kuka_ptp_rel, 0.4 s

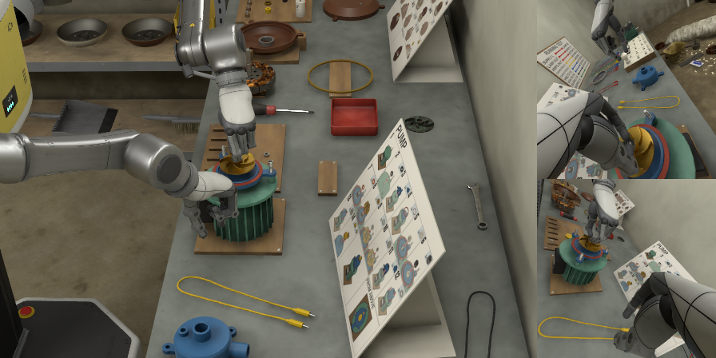R joints 94 91 -106 125 91 -29 7, 576 -327 226, 0 0 -100, 72 70 0, 13, tips 15 30 134, 16 71 135, 7 47 81, -11 43 72. L joints 85 43 -86 112 76 -42 19, 591 -48 187, 0 2 -100, -30 95 1, 0, tips 18 -39 122, 20 -63 123, 7 -47 73, -11 -43 65. Torso joints 726. Base. Camera 799 -1569 1246, -7 80 -59, 100 6 -4

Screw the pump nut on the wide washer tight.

R: PTP_REL {A1 0.31, A2 0.11, A3 0.19, A4 -0.06, A5 0.64, A6 -0.39, A7 -0.35}
R: GRIP(12.9)
L: PTP_REL {A1 -4.08, A2 -6.45, A3 13.47, A4 -15.56, A5 30.00, A6 -19.09, A7 -54.34}
L: SET_thumb({thumb_x -0.5, thumb_y 3.2, thumb_z 1.2})
L: SET_index({index_x -0.1, index_y -2.8, index_z 1.7})
L: SET_middle({middle_x 0.0, middle_y 0.0, middle_z -2.4})
L: SET_ring({ring_x 0.0, ring_y -0.8, ring_z -2.4})
SET_torso({t1 -3.2})
